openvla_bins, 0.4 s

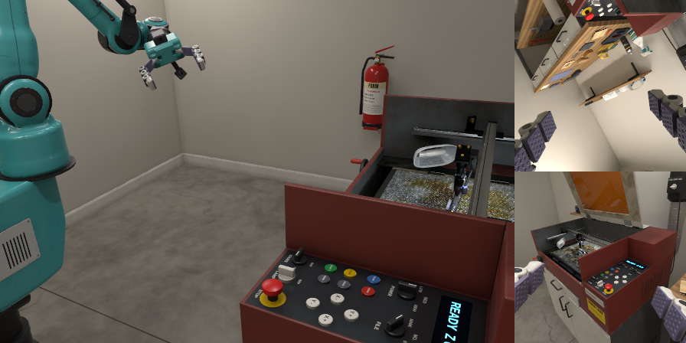R -371 -52 457, 92 -2 39, 32 61 -73, 116. L -177 -213 938, 36 59 -72, 91 -40 12, 105. Camera 1395, -5 -92 -39

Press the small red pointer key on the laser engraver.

128 128 128 128 128 128 255 169 170 94 176 134 122 54
